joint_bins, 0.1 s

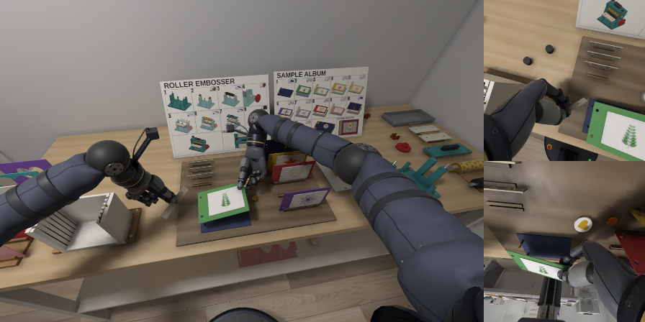R joints 71 20 -79 55 113 -109 77, 479 -73 93, -85 52 -13, 0 -24 -97, 0, tips 15 39 124, 23 53 125, 7 54 125, -10 43 56, -22 42 51. L joints 61 48 -65 115 69 -87 110, 470 130 96, -25 -58 -78, -63 -51 58, 0, tips 15 -42 124, 24 -54 125, 7 -54 125, -10 -43 56, -22 -41 51. Torso joints 661. Base. Head -10 46. Camera 130 -14 574, 69 -12 -72, -17 -98 0

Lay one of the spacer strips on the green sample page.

127 128 127 128 127 128 129 0 128 128 128 128 128 128 128 128 128 128 128 128 128 128 128 128 128 128 128 128 128 128 0 128 128 128 128 128 128 128 128 128 128 128 128 128 128 128 128 128 128 128 128 128
